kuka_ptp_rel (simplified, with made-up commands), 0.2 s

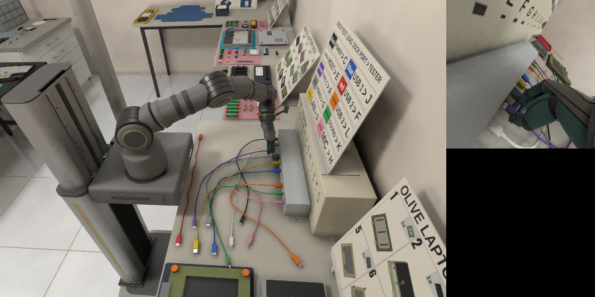R joints -16 67 38 70 118 -89 -23, 476 206 45, 5 0 -100, -1 -100 0, 7, tips 13 29 104, 20 48 105, 5 49 105. Torso joints 586. Base. Camera 391 -594 776, -10 74 -67, 100 8 -5

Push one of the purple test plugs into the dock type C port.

PTP_REL {A1 -0.09, A2 0.16, A3 -0.02, A4 -0.41, A5 0.12, A6 -0.24, A7 -0.01}
GRIP(0.0)
